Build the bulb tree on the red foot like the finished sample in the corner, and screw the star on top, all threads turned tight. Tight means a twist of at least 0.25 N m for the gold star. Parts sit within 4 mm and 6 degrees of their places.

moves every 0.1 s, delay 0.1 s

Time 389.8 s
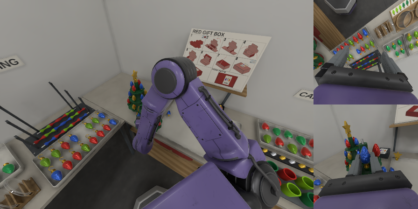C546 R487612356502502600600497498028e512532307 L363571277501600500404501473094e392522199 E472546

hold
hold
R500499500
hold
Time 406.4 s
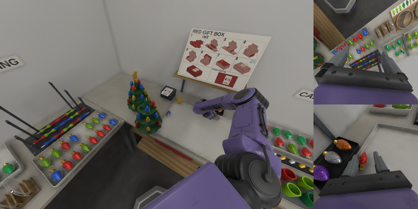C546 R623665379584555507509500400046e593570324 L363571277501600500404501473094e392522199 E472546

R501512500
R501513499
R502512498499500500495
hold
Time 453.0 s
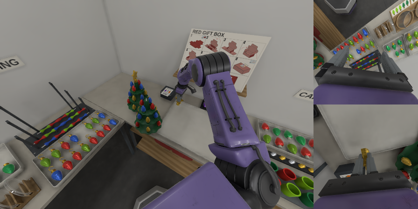C546 R544631396500600501446500416012e542531322 L363572277501600500404500473094e392522199 E472546

R473425483499471500500
R468434481500465500500
R464443479500462499500
R462453478500459499500e497478474
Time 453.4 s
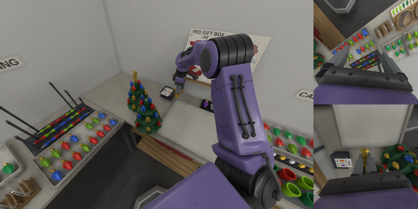C546 R536608391499600500474500403012e542520312 L363572277501600500404500473094e392522199 E472546

R460460477499458499500e497482477
R460467477499457500500e498485480
R460471477499457500500
R460476477500457500500
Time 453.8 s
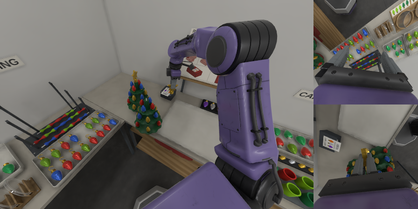C546 R525597385500600500512500401012e541515307 L363571277501600500404501473094e392522199 E472546

R460479477500457500500
R459483476500457500500
R459485477500457501500
R459487477499457500500
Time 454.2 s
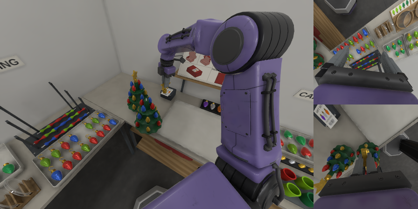C546 R511589377500600500559500420012e542512302 L363571277501600500404500473094e392522199 E472546

R459489477499457500500
R459492477500457500500
R460494477500457501500
R462497478500460501500
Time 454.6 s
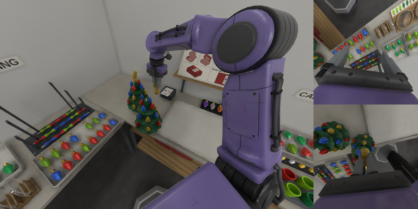C546 R499586370501600500589499454012e541511301 L363571277501600500404500473094e392522199 E472546

R467499480500464501500e495501500
R473502484500472500500
R480503489500479500500
R488504493500487500500
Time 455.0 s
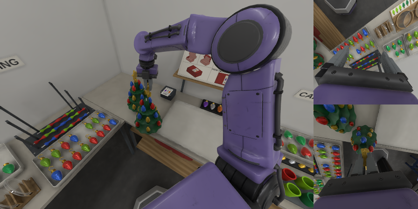C546 R489586364500600500599500490012e540512301 L363571277501600500404501473094e392522199 E472546

R493504496
hold
R499502499500499500500
hold
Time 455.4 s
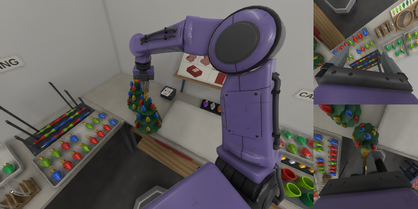C546 R486587363500600500600500498012e539512301 L363571277501600500404501473094e392522199 E472546

R500500500
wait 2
R501501501
R501503501
R501505502
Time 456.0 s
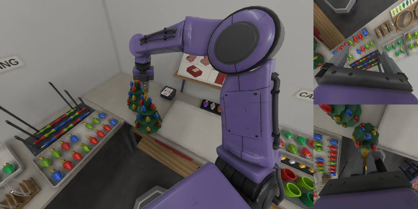C546 R486587363500600500600500499012e539512301 L363571277501600500404501473094e392522199 E472546

R501507501
R501507501
R501508500
R500508500
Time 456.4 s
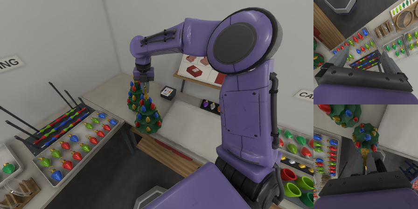C546 R486589363500600500600500498012e539513302 L363571277501600500404501473094e392522199 E472546

R500508500
R500508500
R501507500
hold
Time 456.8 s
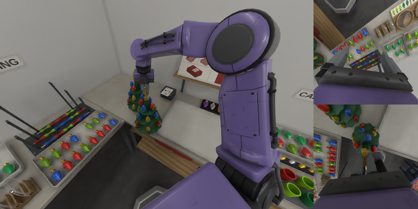C546 R486592364500600500600500498012e539513302 L363571277501600500404501473094e392522199 E472546

R500500500
hold
hold
R501500500
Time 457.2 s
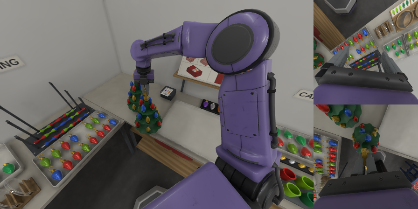C546 R486592364500600500600500498012e539513302 L363571277501600500404501473094e392522199 E472546

hold
hold
hold
hold
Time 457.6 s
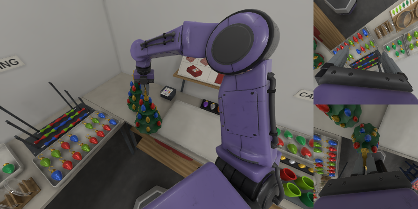C546 R486592364500600500600500498012e539513302 L363571277501600500404501473094e392522199 E472546

hold
hold
hold
hold
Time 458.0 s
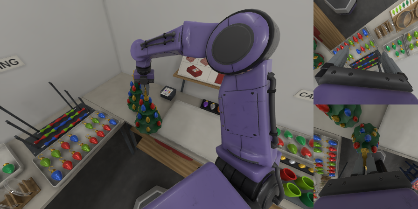C546 R486592364500600500600500498012e539513302 L363571277501600500404501473094e392522199 E472546

hold
hold
hold
hold
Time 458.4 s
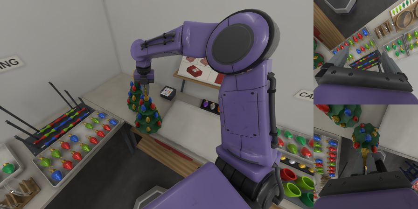C546 R486592364500600500600500498012e539513302 L363571277501600500404501473094e392522199 E472546

hold
R500503500
R500504500499510500500
R500506500499531500500
R501506500499552500500
R501506500499567500500
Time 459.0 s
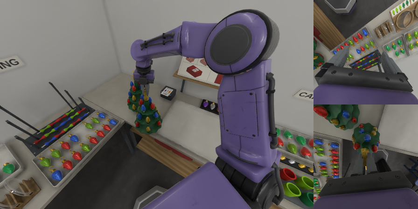C546 R486592364499600501597501476012e537513301 L363571277501600500404501473094e392522199 E472546

R500506500499575500500
R500506501499577500500
R500506501499578500500
R500506501499578501500
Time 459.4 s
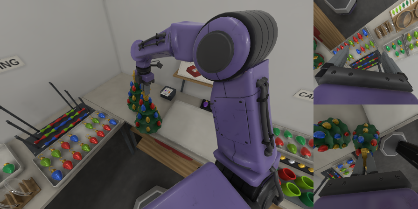C546 R486592364500600501560501420012e531512297 L363571277501600500404501473094e392522200 E472546

R500505502500572501500
R500506502500558501500
R499506502500543500500
R499506502500533500500
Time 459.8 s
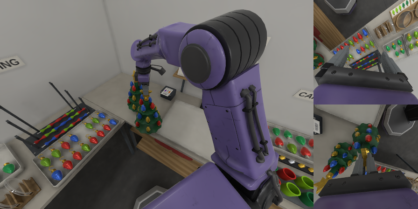C546 R487592364501600500494500400012e524513293 L363571277501600500404501473094e392522200 E472546

R500505502500529500500
R500505501501527500500
R501505501500534500500
R501505501500547499500
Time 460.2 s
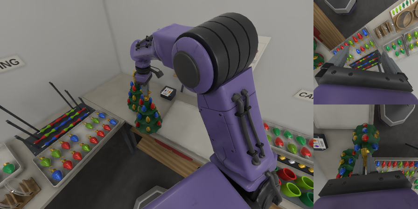C546 R486592363502600500460500408012e521514291 L363571277501600500404501473094e393522199 E472546

R501505501499561499500
R501505501499571499500e487507497
R500506500499576499500
R500506500499578499500e493504499
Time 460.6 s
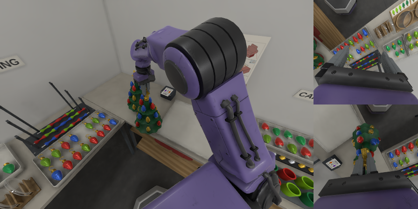C546 R486592364501600498412500453012e517515290 L363571277501600500404501473094e393522200 E472546

R501501502500500500500e500500500
hold
hold
hold
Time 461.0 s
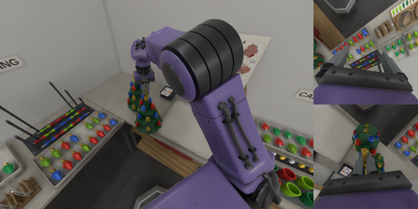C546 R486592363501600498409500459012e517515290 L363571277501600500404501473094e393522199 E472546

hold
hold
R500501501
hold
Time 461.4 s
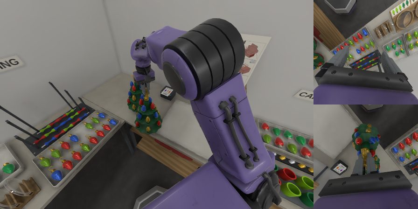C546 R486592363501600498412500453012e517515290 L363571277501600500404501473094e393522199 E472546

R500504500
R500505499500501500500
R500506499500506500500
R500507499500510500500
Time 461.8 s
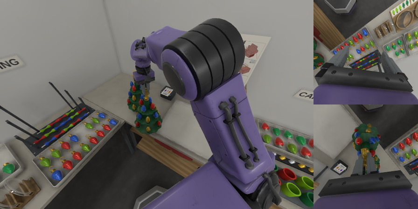C546 R486592363501600499411500454012e517515289 L363571277501600500404501473094e392522199 E472546

R500507499500513500500e501500501
R500507499500513500500
R500507500499511500500
R500507500499509500500
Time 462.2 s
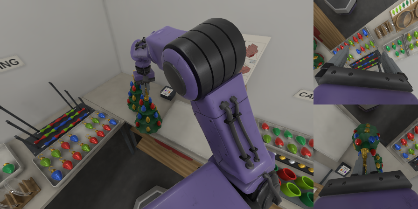C546 R486592363501600499406500466012e517515290 L363571277501600500404501473094e392522199 E472546

hold
hold
hold
hold
